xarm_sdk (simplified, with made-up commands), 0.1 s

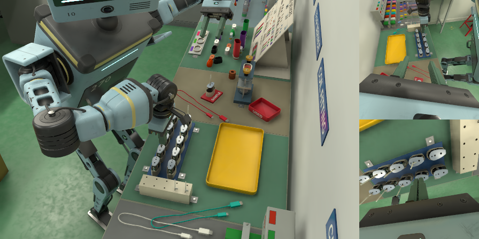R 440 -90 892, -2 1 -100, 34 -94 -1, 1. L 364 263 1093, 23 -76 -61, -97 -14 -20, 50. Base. Camera 991 -685 1720, -46 57 -67, 78 63 0
right.set_servo_cartesian([439.9, -89.6, 892.5, -179.3, 0.9, 19.8])
right.set_gripper_position(8)
left.set_servo_cartesian([364.3, 263.2, 1092.7, -161.7, -50.1, -96.1])
left.set_gripper_position(388)
base.move(0.0, 0.0, 0.0)

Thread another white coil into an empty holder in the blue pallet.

right.set_servo_cartesian([439.3, -88.8, 887.5, -179.3, 0.9, 19.9])
right.set_gripper_position(0)
base.move(0.1, -0.2, 0.0)
